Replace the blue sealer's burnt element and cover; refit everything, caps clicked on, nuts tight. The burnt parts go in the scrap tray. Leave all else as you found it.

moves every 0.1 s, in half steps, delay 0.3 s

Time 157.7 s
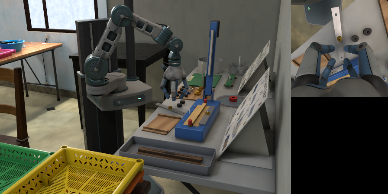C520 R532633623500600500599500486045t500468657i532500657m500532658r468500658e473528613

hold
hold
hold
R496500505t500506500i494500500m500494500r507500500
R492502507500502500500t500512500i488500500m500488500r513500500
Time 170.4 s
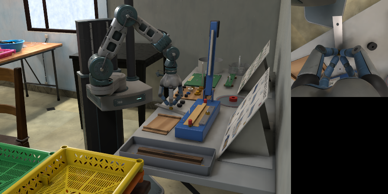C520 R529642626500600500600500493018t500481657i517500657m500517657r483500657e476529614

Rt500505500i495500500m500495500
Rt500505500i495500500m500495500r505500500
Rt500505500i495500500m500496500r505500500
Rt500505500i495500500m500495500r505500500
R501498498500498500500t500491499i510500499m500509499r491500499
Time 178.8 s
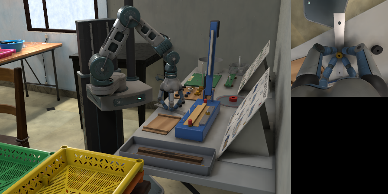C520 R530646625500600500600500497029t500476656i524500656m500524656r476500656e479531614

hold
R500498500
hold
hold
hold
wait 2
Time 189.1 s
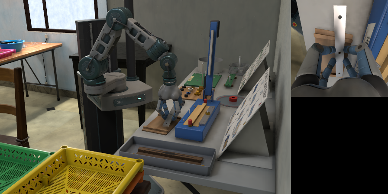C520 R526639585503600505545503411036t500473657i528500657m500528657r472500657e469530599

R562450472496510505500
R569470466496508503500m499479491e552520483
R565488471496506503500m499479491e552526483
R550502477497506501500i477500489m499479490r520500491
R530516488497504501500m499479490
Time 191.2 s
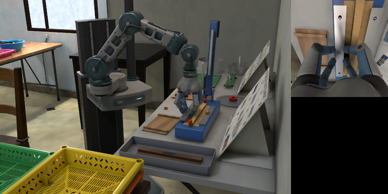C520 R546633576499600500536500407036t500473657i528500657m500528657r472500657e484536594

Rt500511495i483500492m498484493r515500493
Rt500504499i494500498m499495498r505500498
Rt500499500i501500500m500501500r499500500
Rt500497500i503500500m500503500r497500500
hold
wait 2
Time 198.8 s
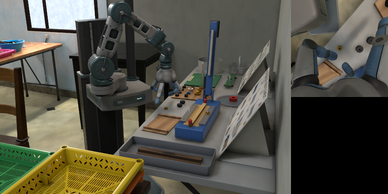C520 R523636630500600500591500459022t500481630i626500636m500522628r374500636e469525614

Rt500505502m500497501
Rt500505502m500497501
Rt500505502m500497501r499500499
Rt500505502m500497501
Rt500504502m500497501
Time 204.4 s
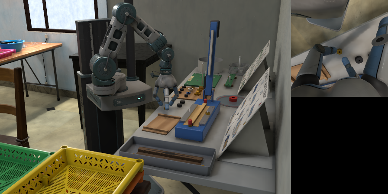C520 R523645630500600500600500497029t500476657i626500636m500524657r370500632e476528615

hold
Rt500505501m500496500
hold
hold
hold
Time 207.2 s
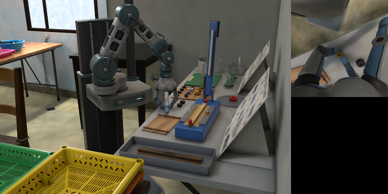C520 R523648630500600500600500497020t500481658i626500636m500520657r370500632e477528615

Rt500508498m500494498
Rt500507499m500492497
Rt500509497
hold
hold
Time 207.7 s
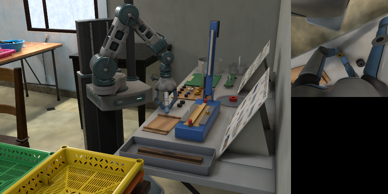C520 R523648630500600500600500497015t500485658i626500636m500519658r370500632e477528615

hold
Rm500491496
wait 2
R500498500
R500494500
R500490500
R500490500m500495498
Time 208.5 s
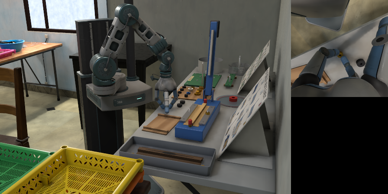C520 R523647630500600500600500497014t500487658i626500636m500519658r370500632e477528615

R500492500t500502499m500497499
R500492500t500502499m500498499
hold
hold
hold
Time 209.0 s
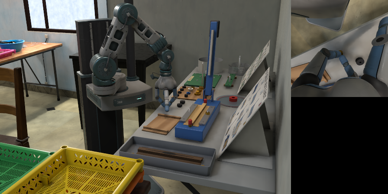C520 R523645630500600500600500497000t500494655i626500636m500512655r370500632e475527615

R507490490500506500500t500484496i498500502m500518491r506500506
R513480477500512500500t500477484m500522473
R517474468500518500500t500475474i498500502
R521470466500522500500t500485479m500508482
R518474471500534500500t500498488m500496493
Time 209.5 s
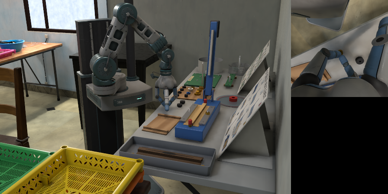C520 R524643628500600500600500495013t500487653i626500636m500518651r373500635e475527614

R512482479501544498500t500500499m500499500
R505492489501550498500t500503497i498500502m500496497r502500502
R501498498501554498500t500505499i500500501m500496499r500500501
R498502504501556498500t500504497i499500501m500495497r501500501
R498502504502554496500t500505497i495500504m500493495r505500504
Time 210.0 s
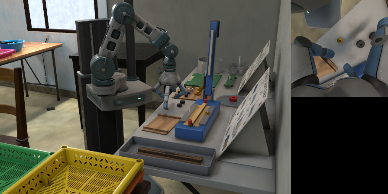C520 R528637621501600500594499465040t500470629i624500638m500528629r376500638e472526611

R498502504502554496500t500501499i500500499m500499499r500500499
R498500504504554497500t500503498i497500503m500497498r503500502e489506506
R498502504503554499500t500500501i503500497m500502503r496500497
R496502503503554499500t500500501r498500499
R499502502504550497500r497500498
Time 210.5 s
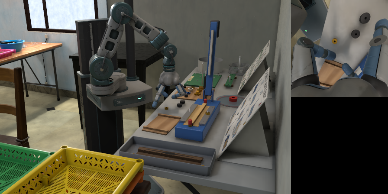C520 R528637622503600501564498423029t500475626i621500640m500522625r379500640e471526612

R499500502504544497500
R499500502501526498500
R500500500
hold
hold
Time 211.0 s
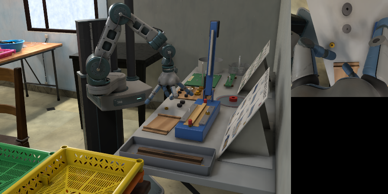C520 R528638623506600501524500403030t500475627i624500638m500524627r376500638e469527612

R496514509501500498500
R491532518502500496500
R488544525503500495500e516504508
R489548528501500494500e524502509
R491550524501500494500e532506511
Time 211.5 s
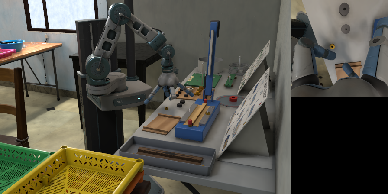C520 R527641624507600502523500403030t500475627i624500638m500524627r376500638e470527613

R491550518
R494542508
R498530504501498498500
R500514500
hold
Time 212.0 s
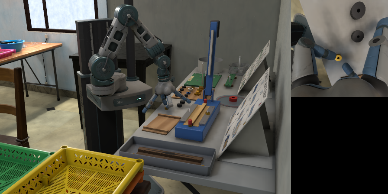C520 R525654630510599502523500403030t500475627i624500638m500524627r376500638e478530616

Rm500501501
Rt500500501
Rt500504501m500496501
R498502499
R498504499t500505500m500495500
Rt500505500m500495500
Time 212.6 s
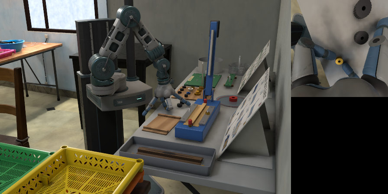C520 R525655630511599503524500403028t500476627i624500638m500523627r376500638e479531617

Rt500505501m500495501
Rt500500501m500501501
Rt500499500i499500501m500499499r501500501
Rt500500498i496500504m500497497r505500504
Ri493500506r507500506
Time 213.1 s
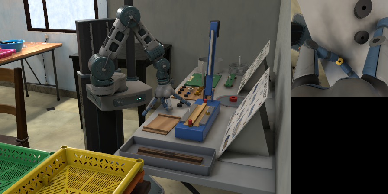C520 R524655630511599503524500403016t500483627i624500638m500517627r376500638e479531617

Rt500502499i493500506r507500506
Ri493500506r507500505
Ri493500505m500498499r507500505
Ri493500506r507500505
Rr507500505
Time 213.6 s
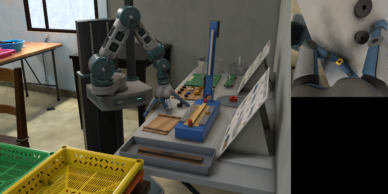C520 R525656630512599503524500403015t500483626i619500643m500517626r384500645e479531617

Ri493500505m500497498r507500505
Ri492500506r507500504
R497498501
R497494501
R498490499i493500505r504500502
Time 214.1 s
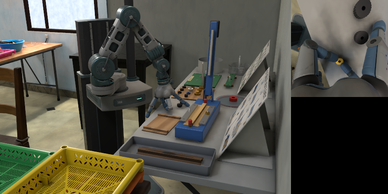C520 R525656630512599503524500403015t500483626i617500644m500517626r394500652e479531617

R498488499i493500505r505500502
R500488500
R502490501
hold
hold
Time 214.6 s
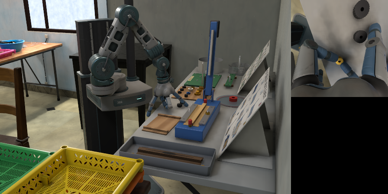C520 R524653630512599503524500403015t500483626i609500650m500517626r401500655e477529616

R500500500
hold
Ri502500499r495500498
hold
Rr495500498
Ri502500499r495500497
Rr495500497
hold
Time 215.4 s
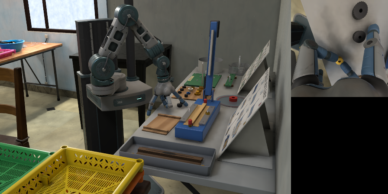C520 R524652630511599503524500403015t500483626i610500650m500517626r397500653e477529616

Ri502500499r496500497
Rr496500497
hold
hold
R500490500
R500478500
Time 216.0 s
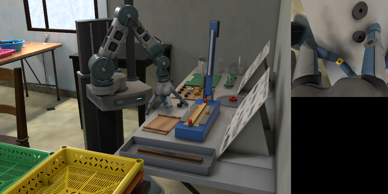C520 R524652630511599503524500403015t500483626i611500649m500517626r390500649e477529616

R500466500
R499458497
R501450485
R502446468
R505454447
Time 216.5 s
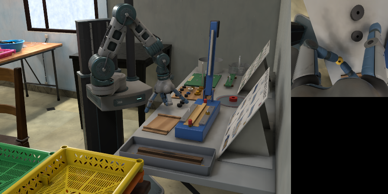C520 R524647630511599503524500403015t500483626i612500648m500517626r389500648e472526614

R508464431
R512476422
R517482422
R521486422
R528490422
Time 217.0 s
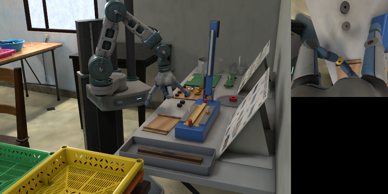C520 R526635617511599503524500403015t500483626i612500648m500517626r389500648e463524608

R534494423
R539496426
R546496431
R549496434
R550500440
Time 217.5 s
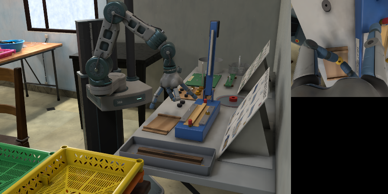C520 R533632596511599503524500403015t500483626i612500648m500517626r389500648e469526602

R547502447
R535508463
R521512479
R509508491
hold
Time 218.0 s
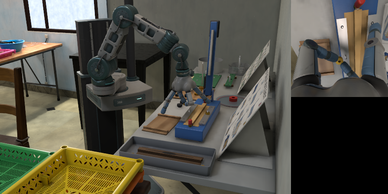C520 R545632580511599503524500403015t500483626i612500648m500517626r389500648e480530595

R500500500
hold
hold
hold
hold
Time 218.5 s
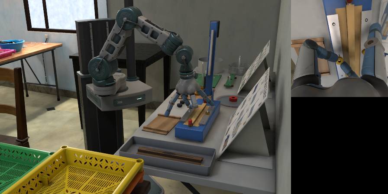C520 R547634579511599502524500403015t500483626i612500648m500517626r389500648e481531595

hold
hold
Ri502500499r496500497
hold
Rr496500497
Ri502500499r496500497
Rr496500497
Rr496500497
Ri502500499r496500497
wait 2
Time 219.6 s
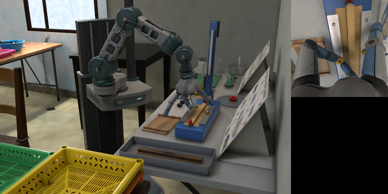C520 R547634579511599502524500403015t500483626i614500647m500517626r381500642e481531595

Ri501500499r496500497
Rr496500497
Ri501500499r497500497
hold
Ri501500499r499500499
Rr498500498
Ri501500499r498500498
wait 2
Ri501500499
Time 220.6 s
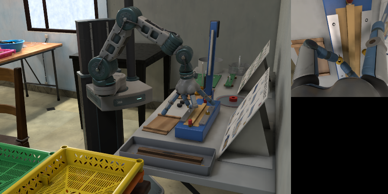C520 R547634579511599502524500403015t500483626i617500644m500517626r374500636e481531595

hold
hold
Ri501500499
hold
Ri501500499
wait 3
R500500500500516500500
R500500500500530500500
R499500502500534500500e493504506
R500500500500532500500
R498500499500520500500
R502504501
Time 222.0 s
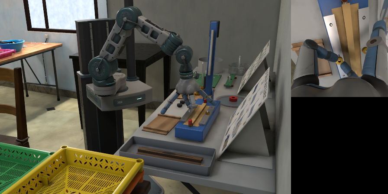C520 R547634579511599501510500400015t500483626i618500643m500517626r374500636e481531595

R500512500
R498518499500500500500
R500522500
R500522500
R500514500
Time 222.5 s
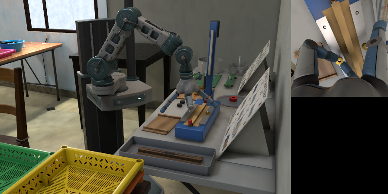C520 R547636579511599500498500400015t500483626i618500643m500517626r374500636e482532595

hold
hold
Rt500501499i501500499
Rm500499500
Rt500499500i499500500m500501500
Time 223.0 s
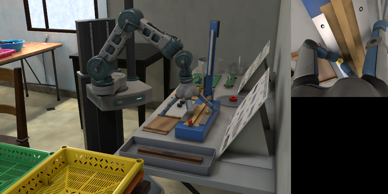C520 R547639578511599500498500400015t500483626i619500643m500517626r374500636e483533595

Rt500497500i499500500m500503500
Rt500495500m500505500
Rt500493500i503500498m500507500r501500501
Rt500496501i505500496m500505501
Rr501500502
R500496500i503500497m500502501
R500482500m500502501r501500501
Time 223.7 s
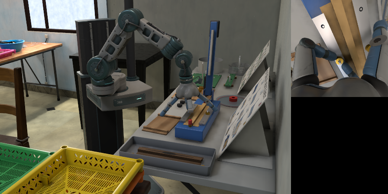C520 R547639579511599500498500400029t500476627i620500641m500523626r375500636e483533595

R498464504500498500500
R489446515498490504500i501500499m500500501
R477438531498478508500m500499500
R463440545499466513500
R456448550498460514500
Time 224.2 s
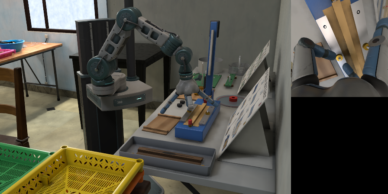C520 R546632580511599500501499400031t500476627i623500639m500525628r376500638e479530597

R463460545499464513500
R474474532500474509500
R488488516501488507500
hold
R500500500
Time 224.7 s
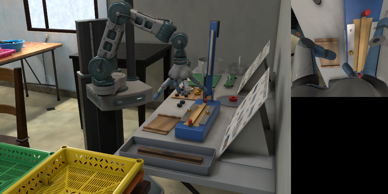C520 R537620591502600500530499405030t500476627i624500638m500524628r376500638e471525602

hold
hold
hold
Rt500498504i499500501m500502504r501500502
Rt500485519i492500507m500516519r508500507
Rt500464529i481500513m500541530r519500514
